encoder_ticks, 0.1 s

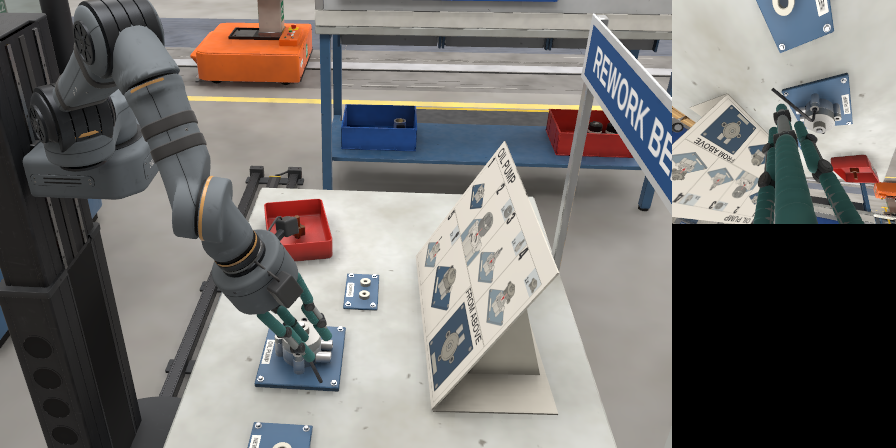R joints 77 -32 46 100 36 43 -24, 489 -352 121, 38 25 -89, -86 -27 -44, 30. Torso joints 866. Camera 600 -1120 794, -8 85 -52, 100 9 -1
2922,1679,2572,3186,2458,2542,1778,30,866

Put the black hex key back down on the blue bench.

3046,1630,2641,3196,2665,2641,1462,30,866
